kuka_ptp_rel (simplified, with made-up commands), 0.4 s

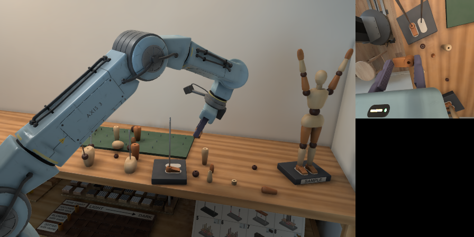R joints 38 47 3 64 -14 103 17, 573 -297 194, -1 44 -90, 100 2 0, 47. Torso joints 469. Camera -297 -430 541, 91 22 -34, 24 -97 2

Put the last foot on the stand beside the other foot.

PTP_REL {A1 -3.03, A2 1.23, A3 5.16, A4 -6.30, A5 -20.76, A6 16.47, A7 -28.94}
GRIP(42.0)
